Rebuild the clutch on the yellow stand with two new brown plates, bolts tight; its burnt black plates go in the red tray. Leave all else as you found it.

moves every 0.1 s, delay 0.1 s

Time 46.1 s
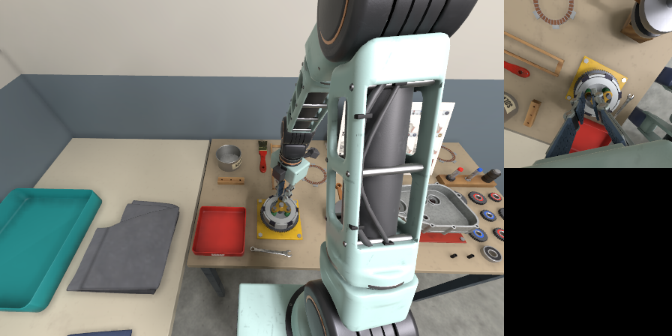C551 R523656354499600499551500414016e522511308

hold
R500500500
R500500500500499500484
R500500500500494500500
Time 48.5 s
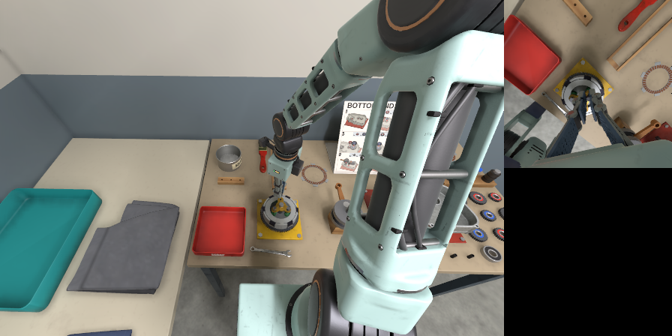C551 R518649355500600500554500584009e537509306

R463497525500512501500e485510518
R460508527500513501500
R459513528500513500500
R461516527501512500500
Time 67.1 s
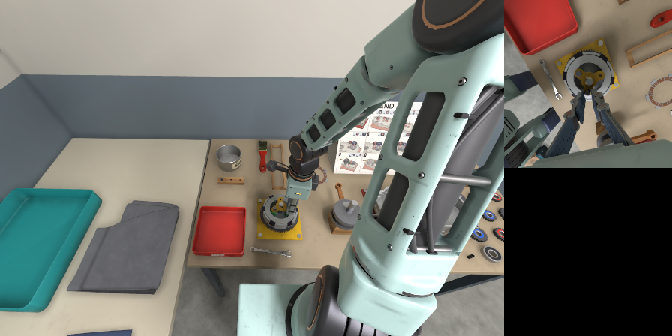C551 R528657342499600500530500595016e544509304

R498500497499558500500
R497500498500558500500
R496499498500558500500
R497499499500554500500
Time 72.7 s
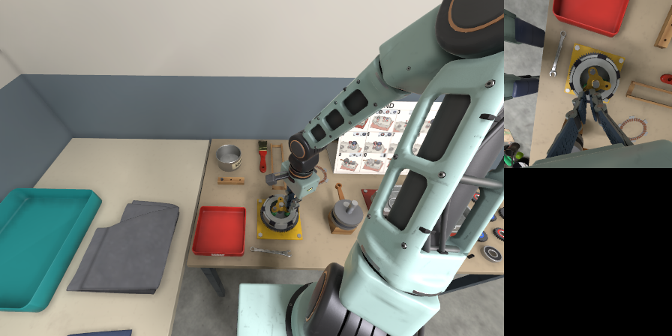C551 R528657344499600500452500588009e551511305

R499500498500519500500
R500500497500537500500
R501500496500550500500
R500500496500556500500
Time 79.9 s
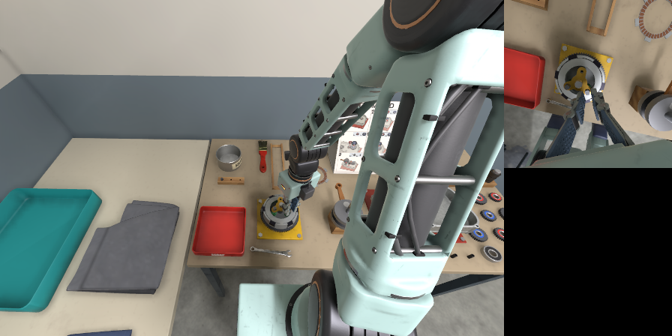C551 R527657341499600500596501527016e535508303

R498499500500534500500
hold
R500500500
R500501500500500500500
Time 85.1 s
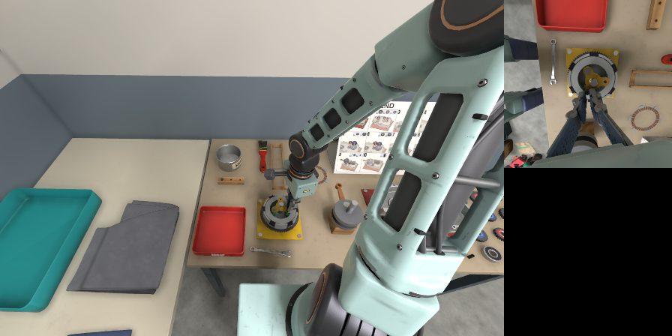C551 R528656343500600500466500594009e548510304

hold
hold
hold
R500500498500519500507
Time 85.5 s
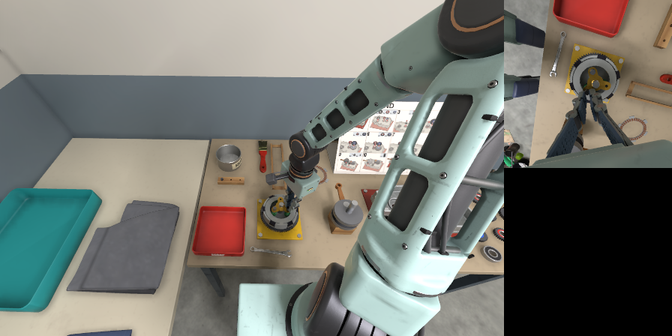C551 R528656344499600500452500588009e551511305

R500500497500539500500
R500500496500550500500
R500500497500555500500
R499500497500558500500
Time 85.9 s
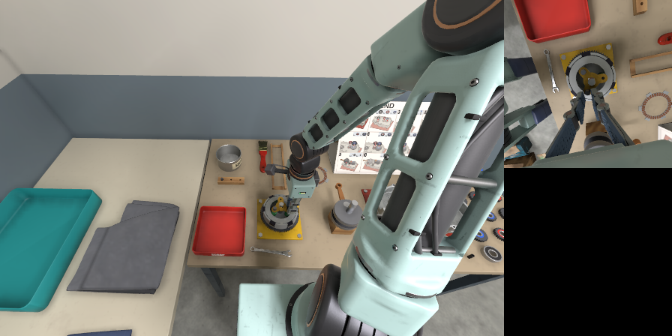C551 R528656342499600500520500598016e544509304

R498500496499558500500
R498500497499558500500
R498500498500559500500
R497500499500559500500
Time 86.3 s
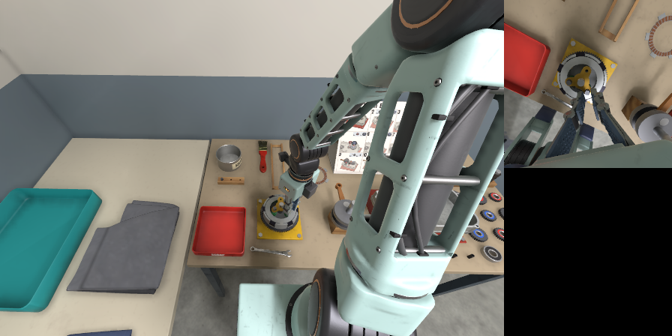C551 R527656341499600500582501557016e538508303

R496499499500554500500
R498499500500533500500
R499500500
hold
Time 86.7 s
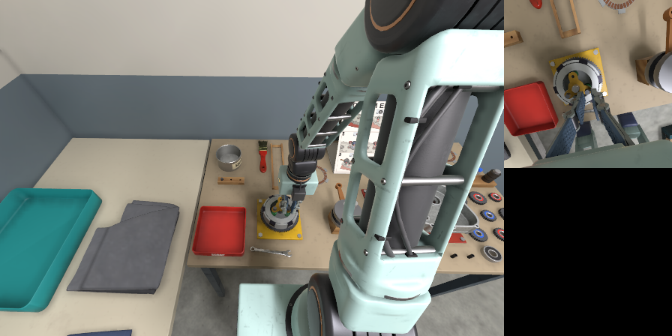C551 R526656341499600500600501497016e532507303

hold
R501500500500494500492
R501500500500486500500
R502500500500470500500
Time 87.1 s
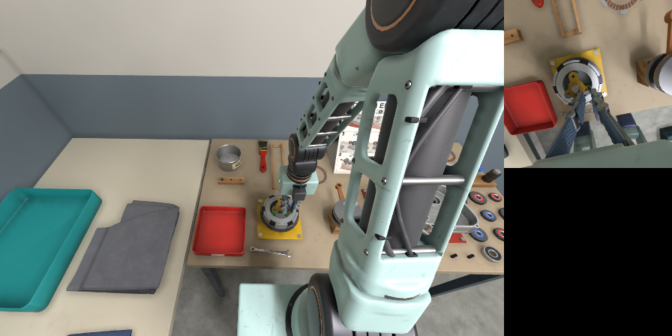C551 R527656341499600500600501503012e532507303

R502500501500455500496
R502500502500447500500
R502500502500445500500
R502500502500445500500
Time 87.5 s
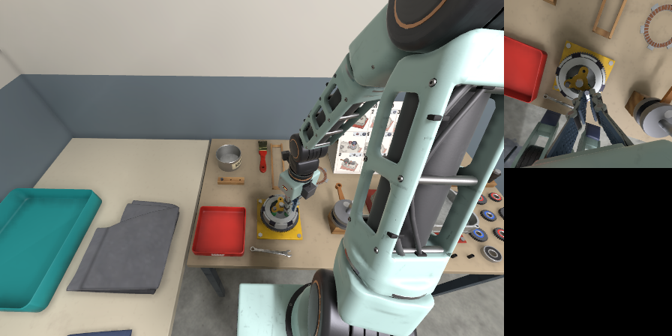C551 R528656342499600500569501572009e539508303

R501500503500444500500e521504502
R500500503500445500500
R500500503500446500500
R499500502501449500500
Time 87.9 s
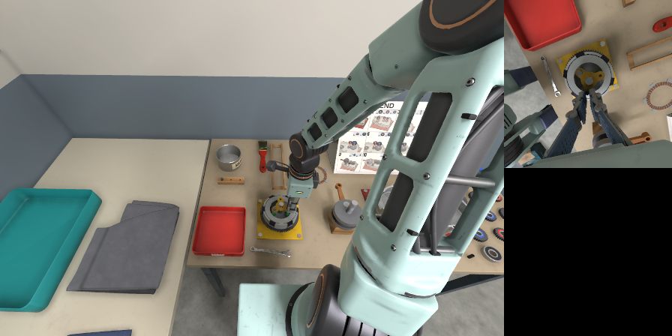C551 R528656343499600499503501600009e545509304

R499500502501455500500
R499500501500475501500
R499500500500492501500
R500500499500499500500
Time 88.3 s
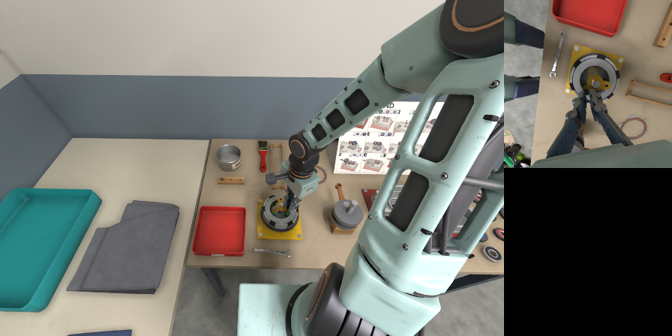C551 R528656344499600500453500588009e551511304

hold
R500500499500503500507
R500500498500519500500
R500500497499537500500
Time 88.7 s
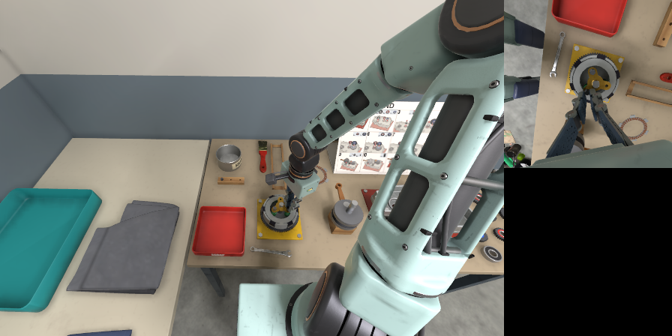C551 R528656343499600500457500590014e551511304

R500500498500549500500
R500500497500555500500
R499500496500557500500
R499500497500559500500
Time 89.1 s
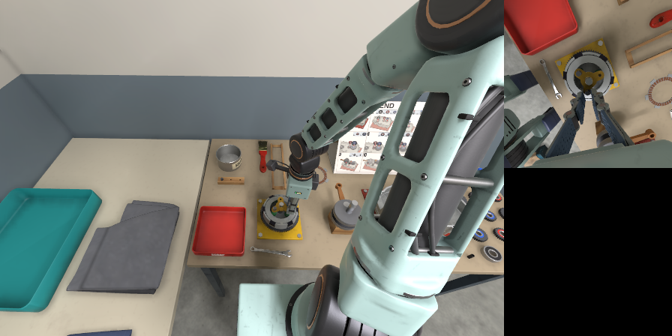C551 R528656342499600500540500592016e542508303

R498500497500559500500
R497500498499558500500
R497500498499559500500
R497500499500554500500
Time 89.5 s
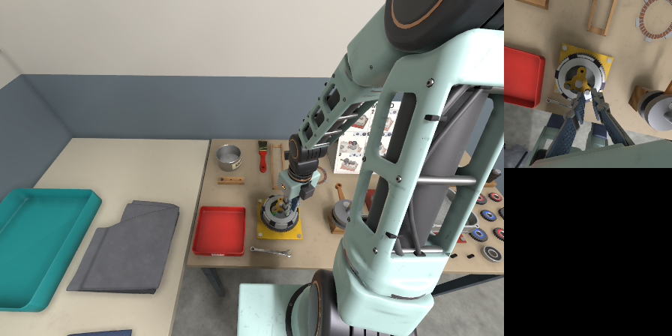C551 R527656341499600499596501526016e535508303

R498499499500533500500
R499499500500512500500
R500500501
hold
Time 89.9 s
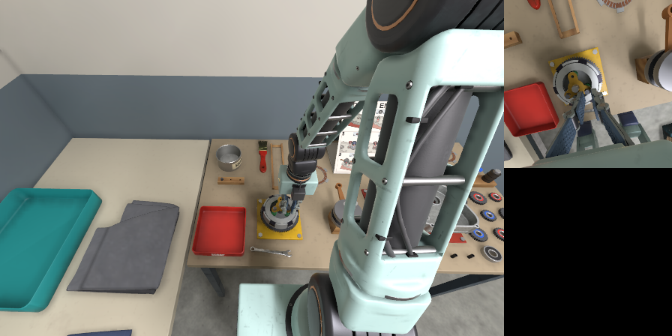C551 R526656341499600499600501496016e532507302

R500500500500498500492
R500500500500494500500
R501500500500486500500
R501500501500470500500
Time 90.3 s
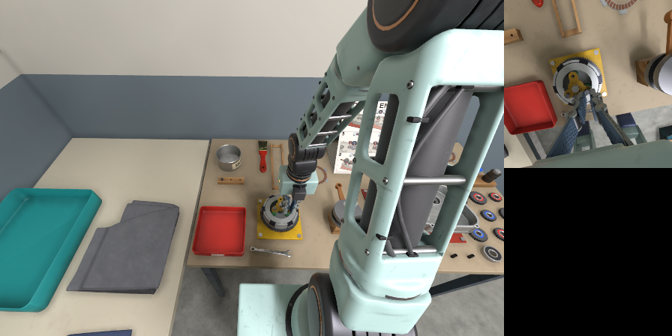C551 R526656341499600499600501503010e532507303

R502500501500455500497
R502500502500447500500
R502500502500445500500
R502500503500444500500
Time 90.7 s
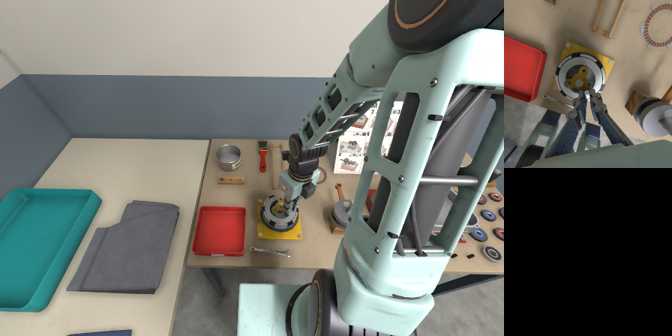C551 R528656341500600499576501565009e537508303

R501500503500444501500
R500500503500444501500
R499500503501444500500
R499500503501449500500
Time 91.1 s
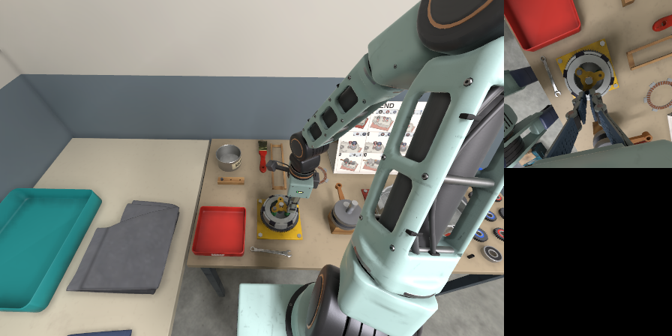C551 R528656343500600499493501600009e546509304

R498500502500456500500e519505503
R498500501500474501500
R499501500500490501500
hold
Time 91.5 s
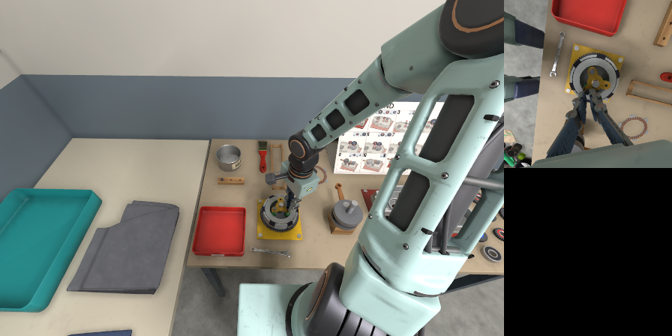C551 R528656344499600500453500588009e551511305

hold
R500500498500520500507
R500500497500539500500
R500500496500550500500
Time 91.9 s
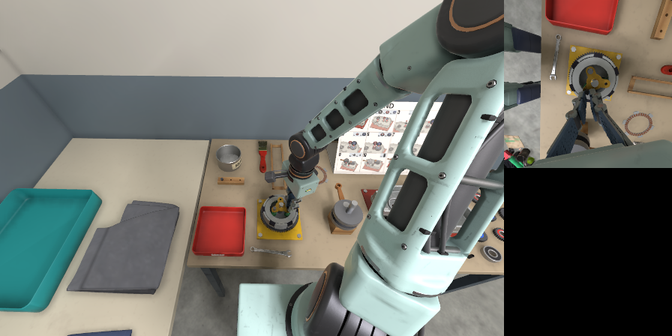C551 R528656343499600500470500595012e551511305

R500500496500555500500
R499500496500558500500
R498500497500558500500
R498500497500559500500
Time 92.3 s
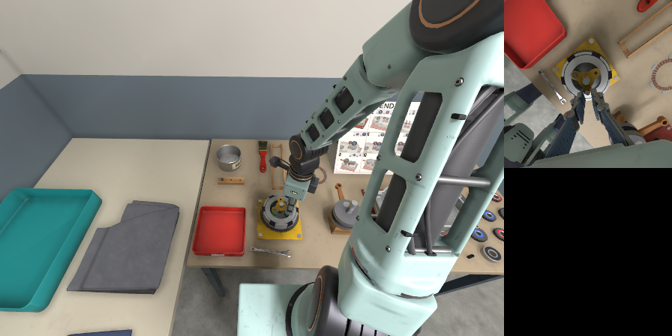C551 R528656342499600500550500587016e543509304

R497500498500559500500
R497500499499557500500
R497500499499554501500
R498499500500534500500
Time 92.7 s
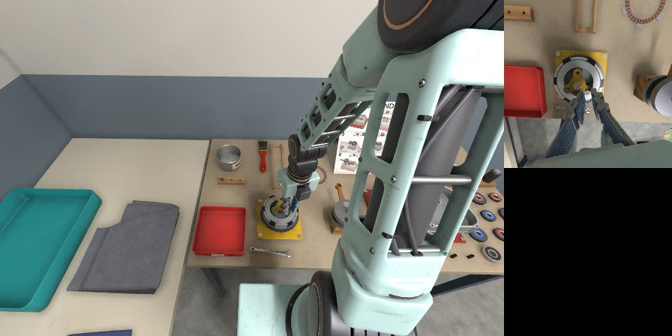C551 R527656341499600499600501508016e534507303

R499499500500512500500
hold
hold
R501501500500494500484
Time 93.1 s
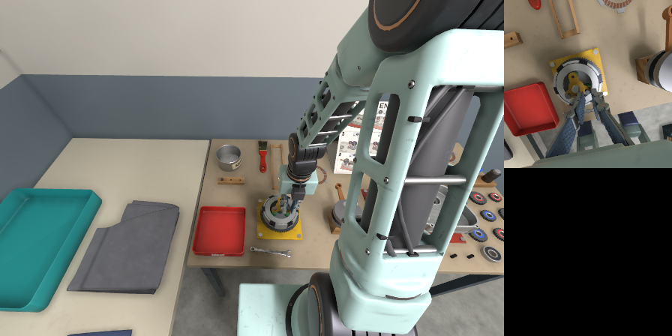C551 R526656341499600499600501497016e533507303

R501500500500485500500
R502500500500470500500
R502499500501455500500
R503499501501447500500
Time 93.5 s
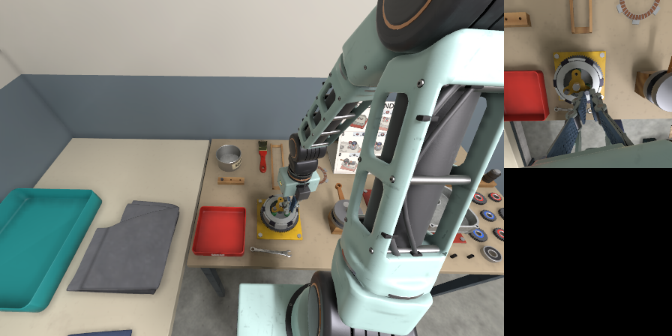C551 R527656341499600499596501529009e535508303

R502499501500445500500
R502499502500445500500
R501499502500444500500
R500499503500445500500
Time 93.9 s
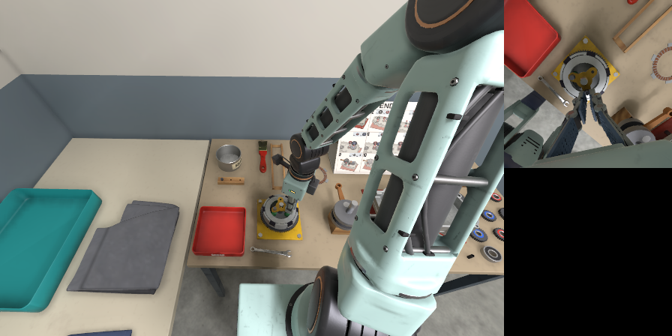C551 R528656342499600499534501594009e544509303

R500499503500445500500
R500500503501449500500
R499500502501457500500
R499500501500474500500
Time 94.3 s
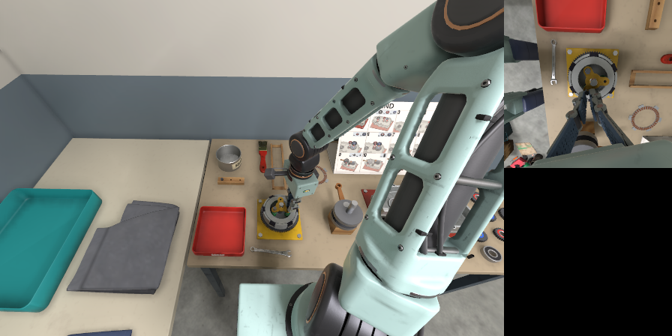C551 R528656343499600500466500594009e549510304

R500500500500491500500
R500500500
hold
R500498500
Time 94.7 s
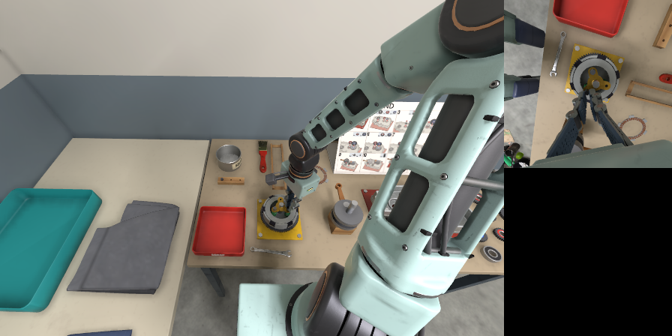C551 R528656344499600500452500588009e551511304

R500491500
R498483501500502500500
R491476508499509500500
R482474516499517500500
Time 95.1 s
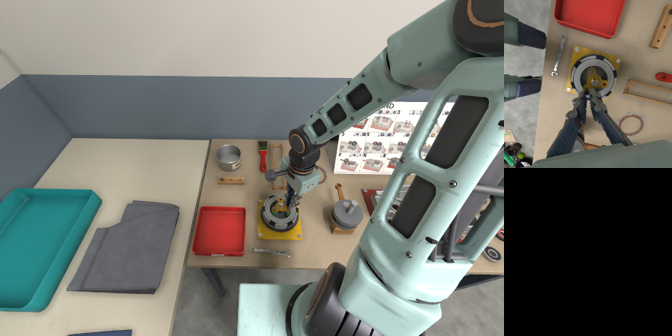C551 R526649345499600500458500591009e550508299

R470483524500526500500
R463496529500532501500
R461507532500535501500
R461512532500535500500
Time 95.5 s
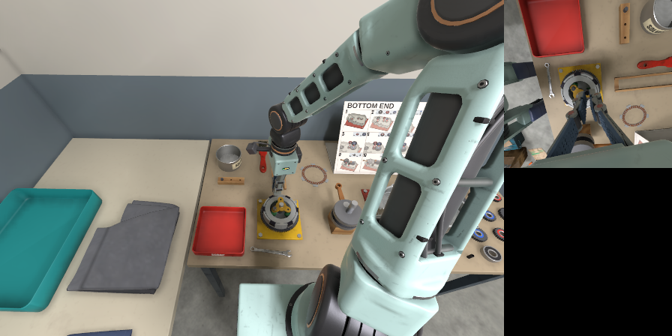C551 R514645355499600499494501600009e544509303

R461515531501535500500
R463516530501534500500
R463517530501534500500
R463518530501533500500
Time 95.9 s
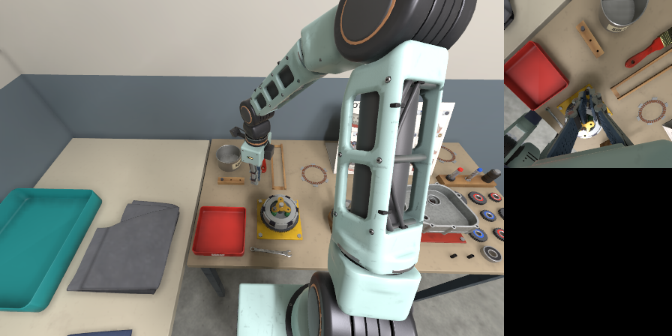C551 R497652369500600498545502589009e533517318

R464520529501532500500
R466523528502532501500
R469527526502529501500
R473530522501524500500
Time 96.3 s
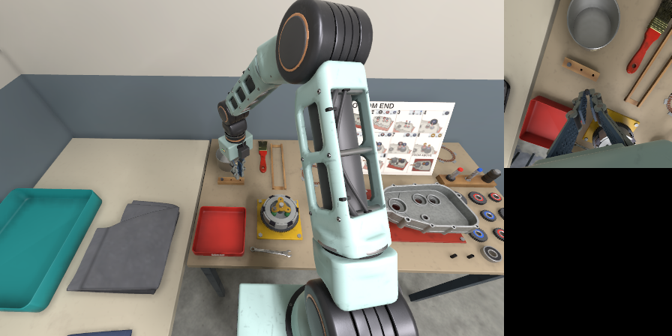C551 R480663382499600499584501554009e515532331

R483528515501516500500
R492523507501508501500
R498512502501503501500
hold
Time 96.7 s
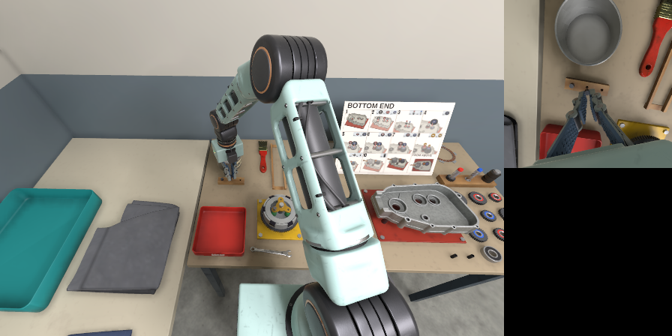C551 R475673386499600499592501540009e510539335

R500500500
hold
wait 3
R500502500
R500504500
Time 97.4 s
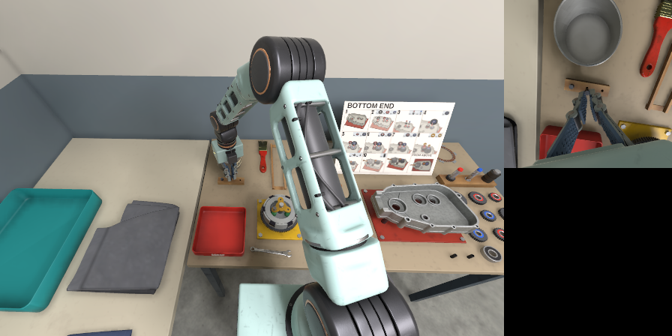C551 R475673386499600499592501540009e509540335

R500505501
R500505501
R500506500
R500506500
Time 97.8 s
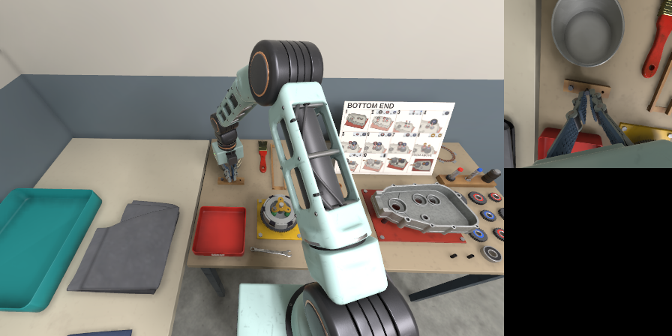C551 R475675387499600499592501540009e509541336

R500505500
R500505500
hold
hold
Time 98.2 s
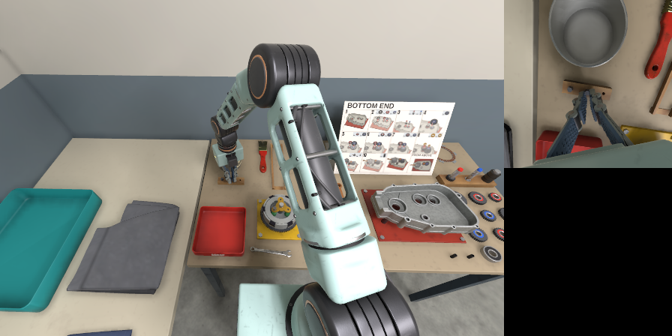C551 R475678386499600500592501540009e508543337

hold
R500500500500500500510
R500500500500500500507
hold
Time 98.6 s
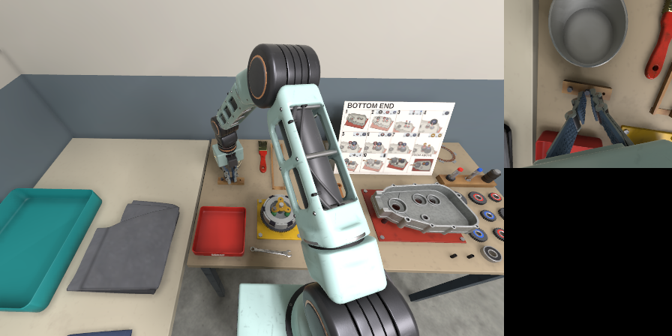C551 R475678387499600500592501540017e508543337

hold
hold
hold
R500491500
R502480498500502500500
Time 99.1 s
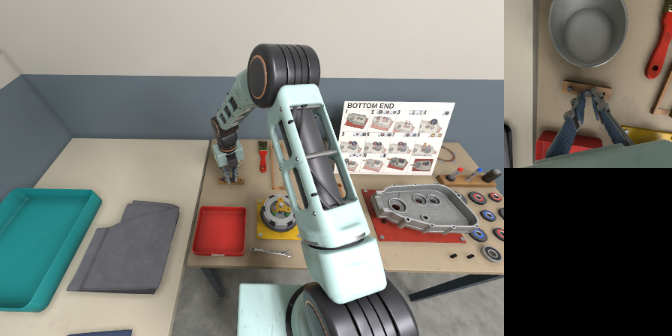C551 R475677386499600499592501540016e508543337

R509471490500510500500
R517467481500519500500e512467479
R523469473500526500500
R527474468499530501500
